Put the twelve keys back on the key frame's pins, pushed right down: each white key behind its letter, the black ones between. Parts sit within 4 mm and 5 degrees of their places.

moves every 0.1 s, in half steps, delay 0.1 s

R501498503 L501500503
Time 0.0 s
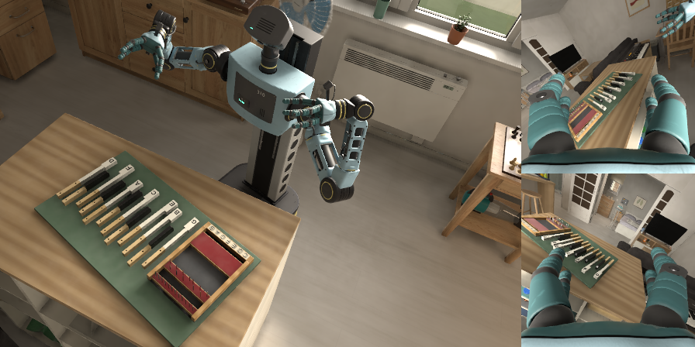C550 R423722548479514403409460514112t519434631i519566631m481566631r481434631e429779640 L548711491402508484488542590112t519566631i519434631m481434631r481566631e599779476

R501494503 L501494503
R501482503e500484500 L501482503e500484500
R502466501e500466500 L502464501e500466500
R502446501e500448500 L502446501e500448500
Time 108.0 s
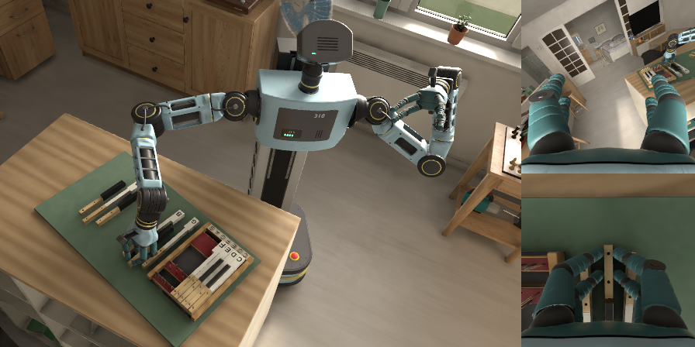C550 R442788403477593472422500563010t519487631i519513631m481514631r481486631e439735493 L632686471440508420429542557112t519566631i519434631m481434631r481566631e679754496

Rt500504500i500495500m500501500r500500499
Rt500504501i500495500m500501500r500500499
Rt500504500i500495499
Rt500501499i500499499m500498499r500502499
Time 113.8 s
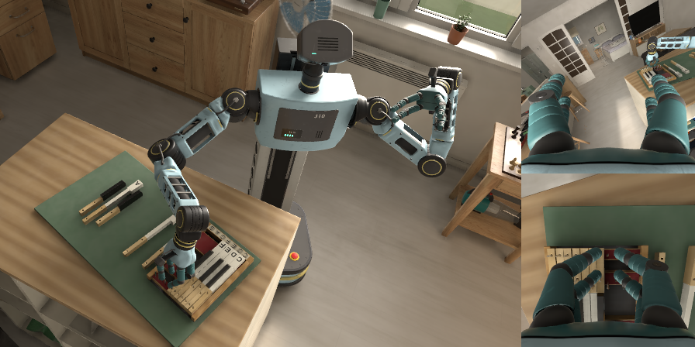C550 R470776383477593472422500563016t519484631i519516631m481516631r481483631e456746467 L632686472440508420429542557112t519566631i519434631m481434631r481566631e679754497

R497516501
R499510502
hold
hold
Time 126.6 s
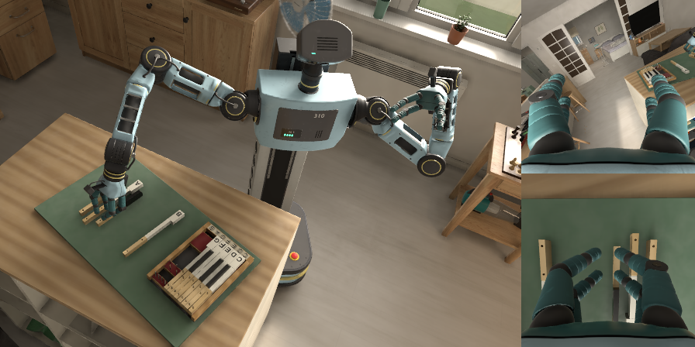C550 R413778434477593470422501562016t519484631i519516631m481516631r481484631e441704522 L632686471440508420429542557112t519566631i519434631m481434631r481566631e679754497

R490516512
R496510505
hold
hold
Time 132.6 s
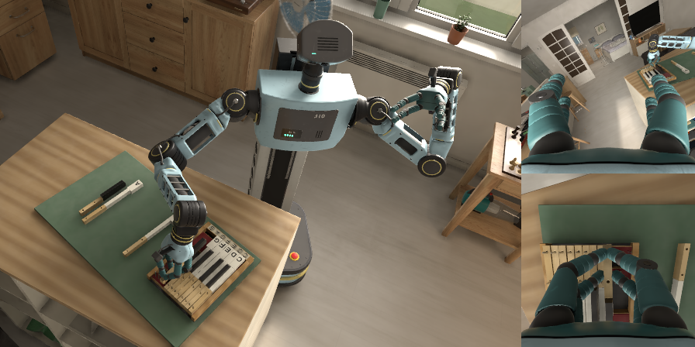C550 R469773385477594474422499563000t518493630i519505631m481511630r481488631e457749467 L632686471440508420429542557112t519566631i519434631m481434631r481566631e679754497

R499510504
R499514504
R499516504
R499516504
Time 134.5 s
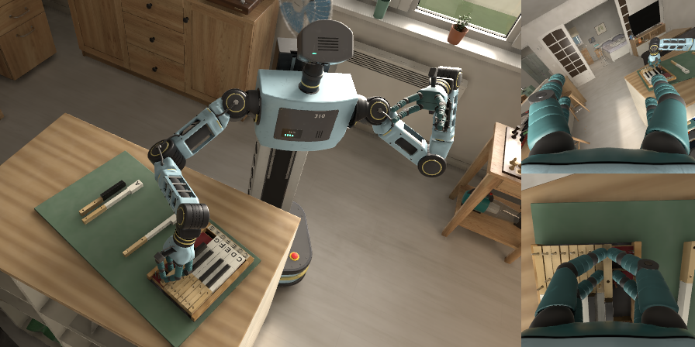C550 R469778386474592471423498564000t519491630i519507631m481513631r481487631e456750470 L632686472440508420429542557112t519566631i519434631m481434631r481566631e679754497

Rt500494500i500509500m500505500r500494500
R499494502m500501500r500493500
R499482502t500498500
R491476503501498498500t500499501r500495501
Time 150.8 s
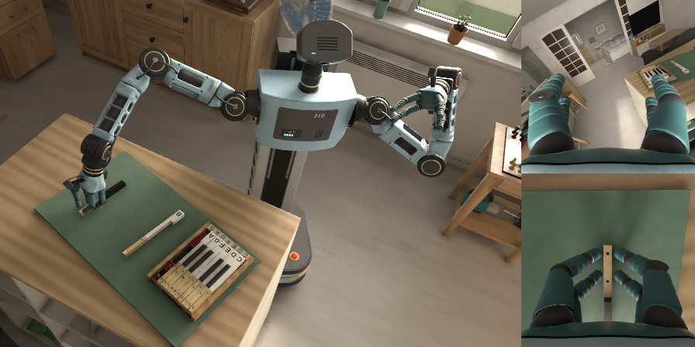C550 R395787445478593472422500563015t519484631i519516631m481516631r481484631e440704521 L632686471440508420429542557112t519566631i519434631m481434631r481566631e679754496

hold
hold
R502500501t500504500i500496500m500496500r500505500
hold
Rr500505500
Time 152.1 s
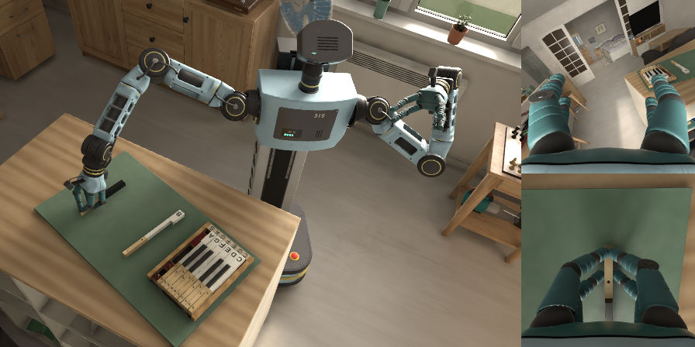C550 R395788445477593472422500563000t519494631i519507631m481513631r481488631e440704521 L632686472440508420429542557112t519566631i519434631m481434631r481566631e679754496

R501498503t500515491i500477486m500476487r500524487
R501490503t500514492i500478487m500478489r500522488
R501476503
R502450501
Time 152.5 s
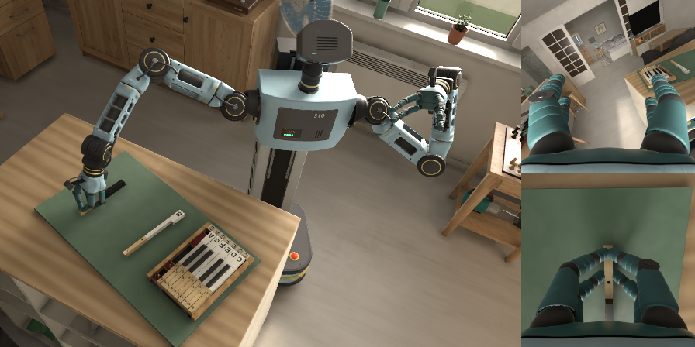C550 R395787445478593472422500563000t519494630i519506630m481512630r481489630e440704521 L631686471440508420429542557112t519566631i519434631m481434631r481566631e679754496

R504426499
R521408486
R544406467e510480507
R574430443t500516491i500476484m500475486r500525486
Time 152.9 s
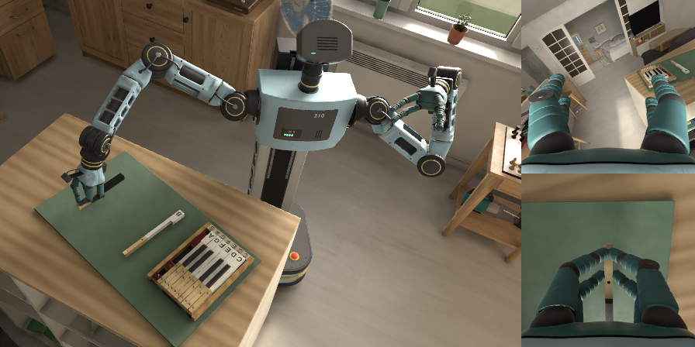C550 R396776444477593472422500563000t519495630i519506630m481512630r481489630e442701523 L631686472440508420429542557112t519566631i519434631m481434631r481566631e679754496

R597460425t500518489i500473481m500472483r500528483
R611484413502500501500t500520488i500470479m500469481r500531481
R619496407
R619500405t500518490i500473482m500472484r500528484
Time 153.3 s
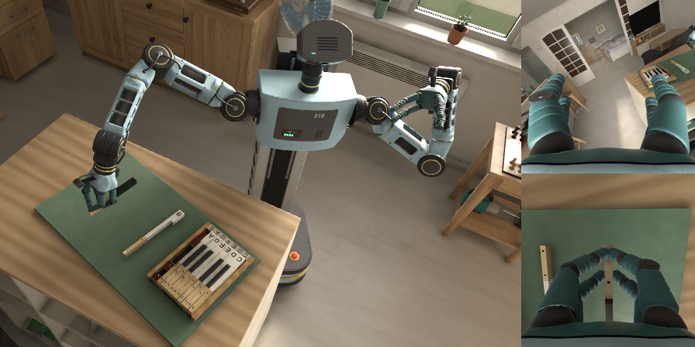C550 R411770432477593473422499563000t519495630i519506630m481512630r481490630e442699520 L632686472440508420429542557112t519566631i519434631m481434631r481566631e679754497

R621500406t500514493i500478487m500478489r500522489
R621500406500498500500t499516491i500475484m500475486r500525486
R618500409t499515492i500477486m500477488r500523487e473640412
R599500424e481712412
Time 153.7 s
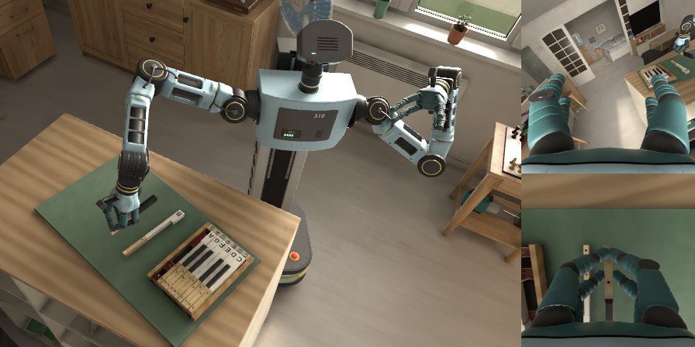C550 R427770419477594474422498563000t519494630i519506630m481512630r481489630e439705509 L632686471440508420429542557112t519566631i519434631m481434631r481566631e679754497

R578498438t500517490i500474483m500474485r500526484
R564498449t500519489i500471481m500471483r500529482
R569498448498502499500t500520488i500470479m500470481r500530481
R585500436
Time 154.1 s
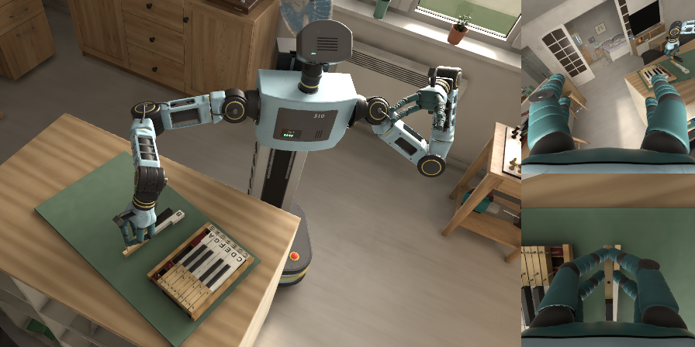C550 R441770408477594474422499563000t518495630i519506630m481512630r481490630e438736495 L631686471440508420429542557112t519566631i519434631m481434631r481566631e679754496

R598502426499500502500
R598504426t500517490i500474483m500474485r500526485
R587506435t500519488i500471480m500471483r500529482
R567506452t500520488i500470479m500470482r500530481e543510442
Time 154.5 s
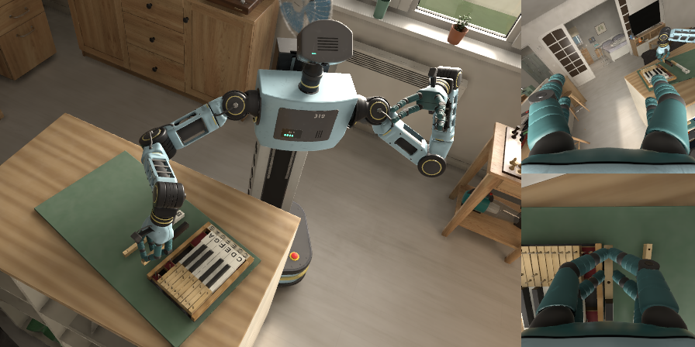C550 R456771396477594474422498563000t518495630i519506630m481512630r481490630e447748480 L632686471440508420429542557112t519566631i519434631m481434631r481566631e679754497

R548506467e526498462
R526508483t500517490i500473483m500474485r500526485
R513510493t500514492i500478487m500479489r500521489
hold
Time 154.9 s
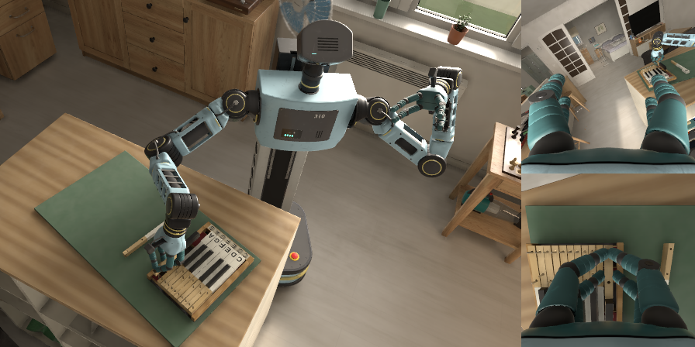C550 R464772390476594474422498563000t518495630i519506630m481512630r481490630e453749472 L632686471440508420429542557112t519566631i519434631m481434631r481566631e680754496

hold
hold
R499500502
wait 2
R500502500
R500504500
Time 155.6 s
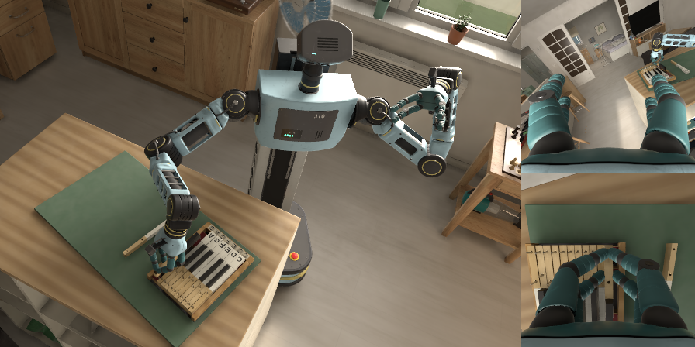C550 R464773390477594474422498563000t518494630i519506630m481512630r481489630e453749472 L632686471440508420429542557112t519566631i519434631m481434631r481566631e680754497

R500508500
R499512502
R499514502
R499516504
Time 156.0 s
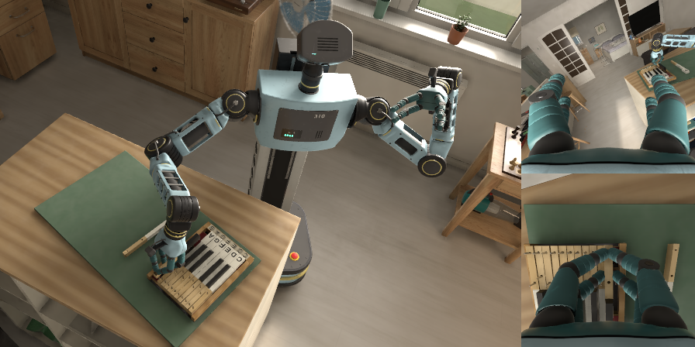C550 R464775389477594474422498563000t518494630i519506630m481512630r481489630e453749472 L632686471440508420429542557112t519566631i519434631m481434631r481566631e680754496

R499514504497500501500
R499514504497500503500
hold
Ri499478486m499478489
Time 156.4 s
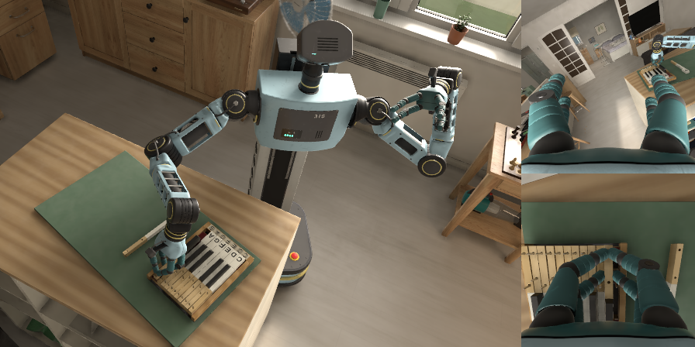C550 R464777390476593473422498563000t518495630i519506630m481512630r481489630e452750473 L632686471440508420429542557112t519566631i519434631m481434631r481566631e680754496

Ri499478486m499479489
R499500504i499478486m499479489
Ri499478486m499479489
Ri499478486m499479489
R499500502497500501500t500511494i499482490m499482492r499518491
Rt500504498i500493497m500494497r500506497
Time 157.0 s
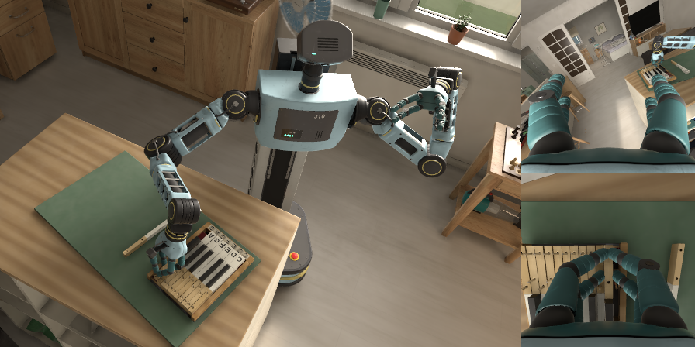C550 R464778390475593472422498563000t518495630i519506630m481512630r481489630e452750474 L632686471440508420429542557112t519566631i519434631m481434631r481566631e680754497

R499502504497500503500t500499500i500501500m500501500r500499500
Rt500497500i500504500m500503500r500497500
Rt500495500i500506500m500505500r500496500
R501502503t500492500i500507500m500506500r500494500
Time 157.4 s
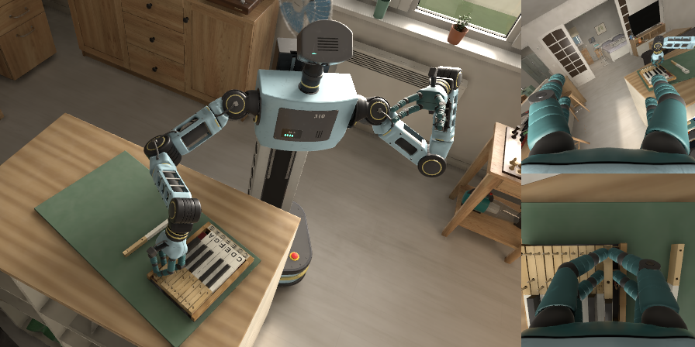C550 R464778390474592471422498563000t518493630i519508630m481514630r481487631e452750474 L632686472440508420429542557112t519566631i519434631m481434631r481566631e680754496

R501500503t500493501i500506501m500503501r500494501
R501488503m500499501r500493501
R497478501
R484478505501500496500t500499500r500497501
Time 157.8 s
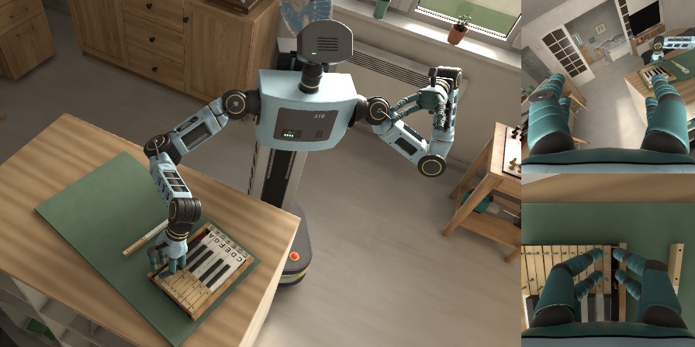C550 R464778390474592471422498563013t518485631i519515631m481518631r481482631e452750474 L632686472440508420429542557112t519566631i519434631m481434631r481566631e680754496

R469486511502500492500i500501500r500503500
R469502511502500492500r500504500
R479516508r500504500
R492520504
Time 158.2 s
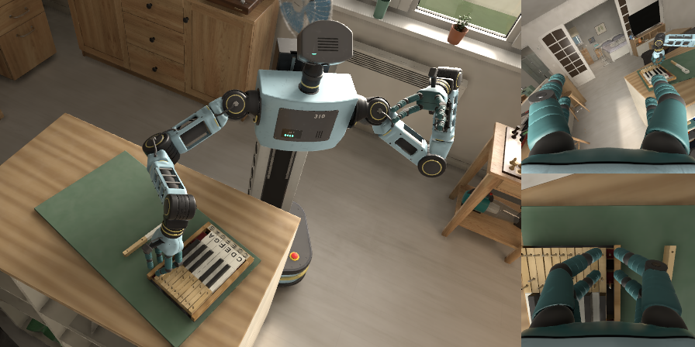C550 R461776391477593472422499563015t518484631i519516631m481516631r481482631e450749475 L632686471440508420429542557112t519566631i519434631m481434631r481566631e680754496

R499518502
hold
hold
R499504504
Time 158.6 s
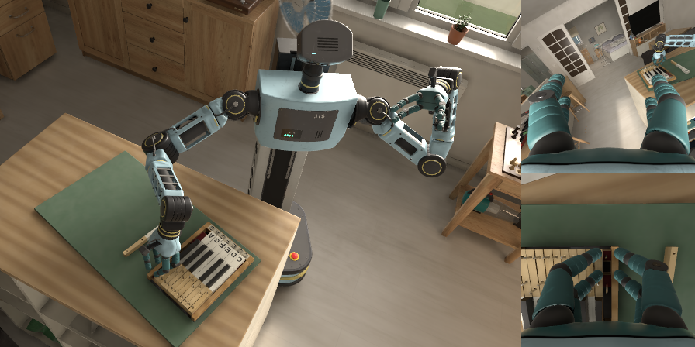C550 R460778391478593472422500563016t518484631i519516631m481516631r481484631e450749476 L632686471440508420429542557112t519566631i519434631m481434631r481566631e680754496

hold
hold
R496486505499500504500
R493470510494500506500
R476460524486500512500
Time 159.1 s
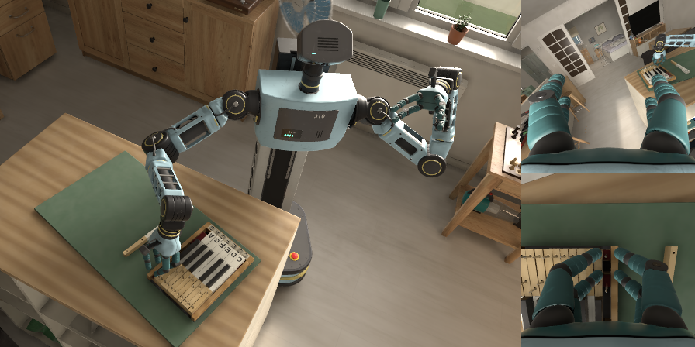C550 R460778391477593472422500563016t518484631i519516631m481516631r481484631e450749477 L632686471440508420429542557112t519566631i519434631m481434631r481566631e680754496

R460460542480502517500
R437472560481502515500
R424486571489502509500
R420500569503502497500
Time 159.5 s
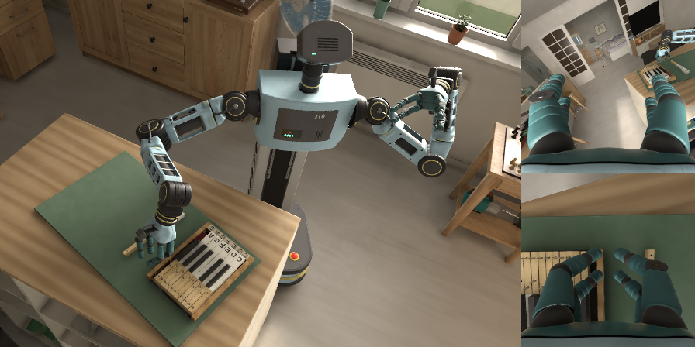C550 R453772397470588463423500564016t518484631i519516631m481516631r481484631e444744485 L632686472440508420429542557112t519566631i519434631m481434631r481566631e680754496

R426512563516502488500
R435524553519502485500
R445532544517502486500
R458532535511502491500
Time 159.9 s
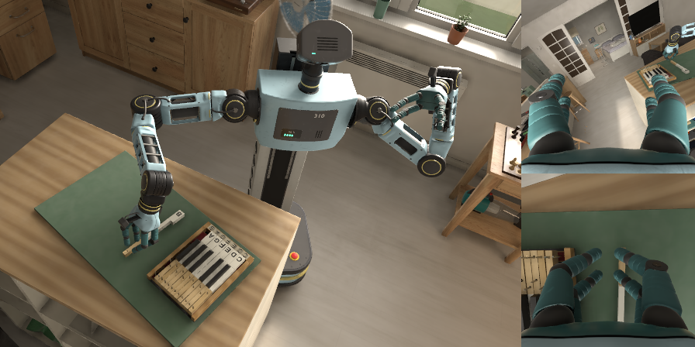C550 R441775407474591469423500564016t518484631i519516631m481516631r481484631e437731497 L632686471440508420429542557112t519566631i519434631m481434631r481566631e679754496

R469526526506502494500
R482522517
R493518510
hold
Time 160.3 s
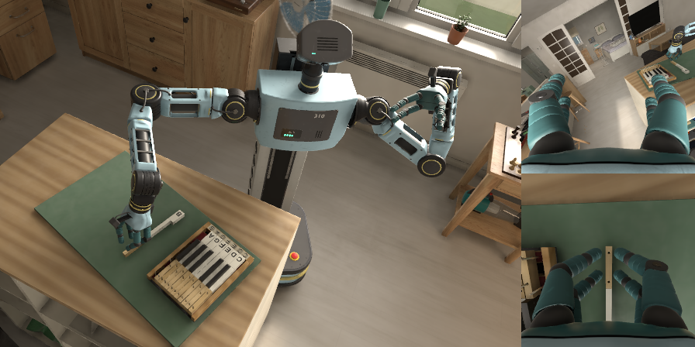C550 R436779411477593473424500565016t518484631i519516631m481516631r481484631e437723501 L632686472440508420429542557112t519566631i519434631m481434631r481566631e680754496

hold
hold
hold
R501510503
R501522503
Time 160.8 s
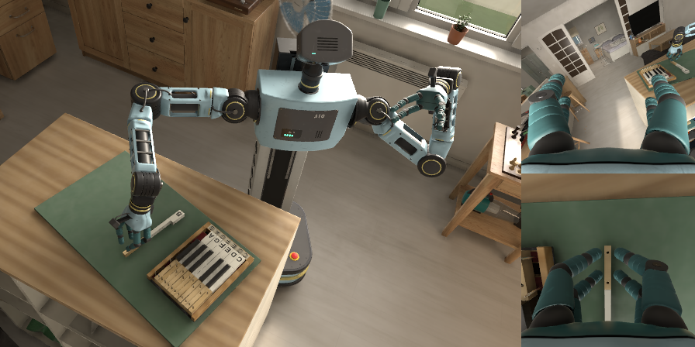C550 R436781411477593473424500565016t518484631i519516631m481516631r481484631e437723501 L632686471440508420429542557112t519566631i519434631m481434631r481566631e680754496

R501530503
R501530503
R501528503
R501522503
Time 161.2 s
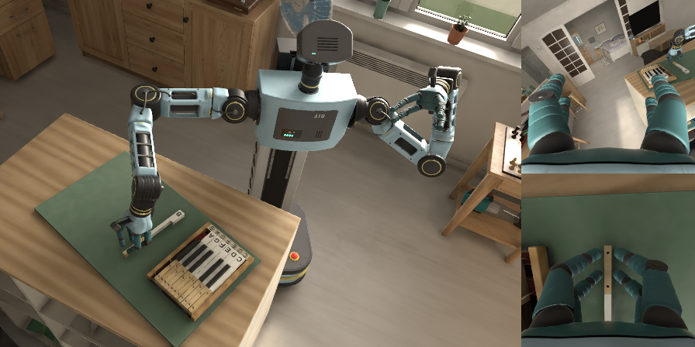C550 R436785411477593473424500565016t518484631i519516631m481516631r481484631e437724501 L632686471440508420429542557112t519566631i519434631m481434631r481566631e680754496

R501514503
hold
hold
hold
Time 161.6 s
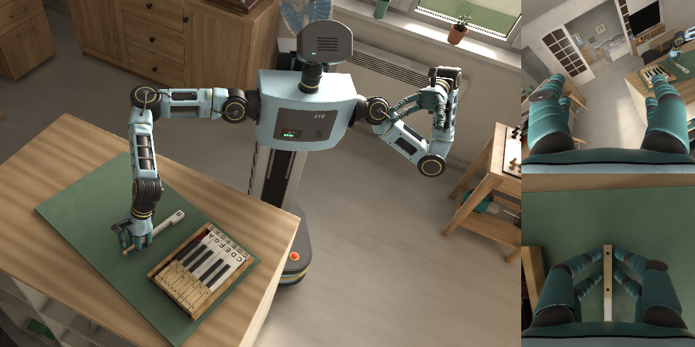C550 R437787411477593473424500565016t518484631i519516631m481516631r481484631e437725501 L632686471440508420429542557112t519566631i519434631m481434631r481566631e680754496

R499500502t500504501i500495500m500494500r500505500
R499502502
Rt500505500i500495500m500494500r500505500
Rt500506500i500495500m500499500r500501500
Rt500506499i500495500
